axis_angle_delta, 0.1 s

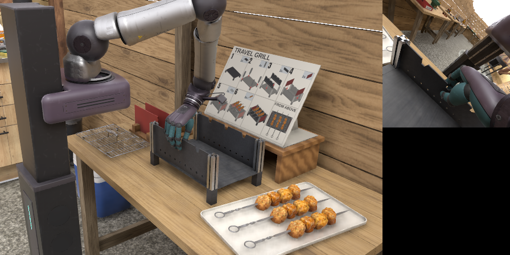R 319 -90 137, -13 -3 -99, -97 -22 13, 4, tips 16 35 124, 21 55 126, 3 53 125, -13 50 122, -27 52 109. Base. Camera -404 -1077 686, 57 73 -37, 79 -61 2

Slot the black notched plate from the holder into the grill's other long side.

position: 0.0 0.0 0.0; gripper: 3.1; thumb: -0.1 -1.4 0.0; index: 0.0 1.4 0.0; middle: 0.1 1.3 0.0; ring: 0.0 1.6 0.0; little: 0.0 1.9 0.0
base: 0.0 0.0 0.0
